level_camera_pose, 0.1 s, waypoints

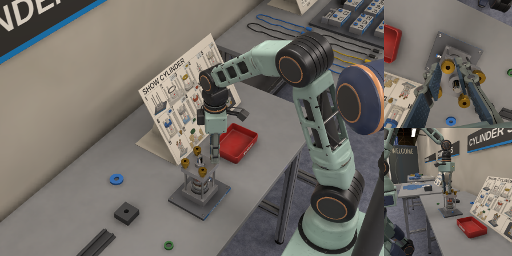R 59 1101 1093, 1 100 0, 4 0 -100, 28. Camera 1289, -1 67 74, 100 1 0
R515775523501600500504500400028

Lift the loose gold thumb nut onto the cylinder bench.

R515775523501600500517500401016
